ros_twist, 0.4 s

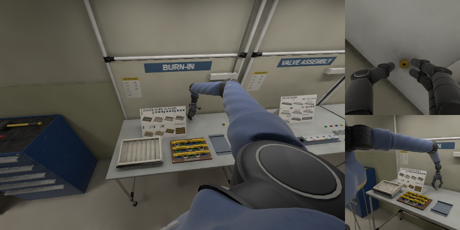R 787 -812 45, 0 1 -100, -30 95 1, 37, tips 0 -31 176, 15 29 178, -15 29 178. Base. Camera 127 -62 890, 62 -45 -64, -59 -81 0

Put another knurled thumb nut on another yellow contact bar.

twist: {linear: {x: 0.003, y: 0.010, z: -0.021}, angular: {x: 0.00, y: 0.00, z: 0.00}}
gripper: {position: 0.037}
thumb: {thumb_x: 0.000, thumb_y: 0.000, thumb_z: 0.000}
index: {index_x: 0.000, index_y: 0.000, index_z: 0.000}
middle: {middle_x: 0.000, middle_y: 0.000, middle_z: 0.000}
cmd_vel: {linear: {x: 0.000, y: 0.000}, angular: {z: 0.000}}
